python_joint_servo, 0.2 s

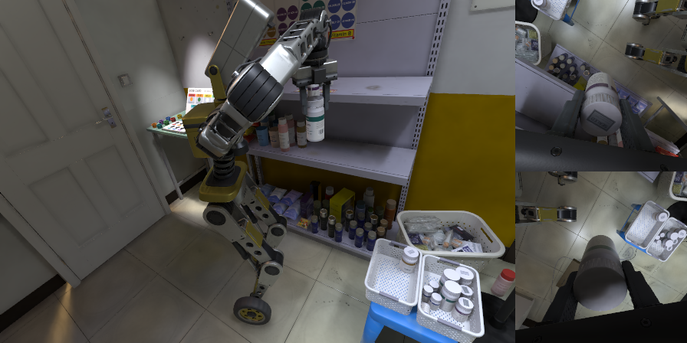R joints 133 38 -93 104 129 -104 -39, 341 -135 1202, 0 0 -100, 95 32 0, 51. L joints 131 38 -90 104 -52 105 -24, 340 135 1203, 0 0 -100, -100 9 0, 42. Torso joints 407. Base. Camera 331 -836 1448, -23 82 -53, 97 17 -15
right.servo_j([2.328, 0.659, -1.631, 1.807, 2.259, -1.811, -0.683])
right.gripper.move(0.051)
left.servo_j([2.286, 0.665, -1.576, 1.811, -0.903, 1.839, -0.420])
left.gripper.move(0.042)
torso.move(0.407)
base.move(0.000, 0.000, 0.000)

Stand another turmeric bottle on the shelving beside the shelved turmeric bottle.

right.servo_j([2.329, 0.659, -1.630, 1.808, 2.261, -1.812, -0.682])
right.gripper.move(0.041)
left.servo_j([2.287, 0.667, -1.575, 1.813, -0.902, 1.840, -0.419])
left.gripper.move(0.032)
base.move(0.023, 0.002, 0.118)
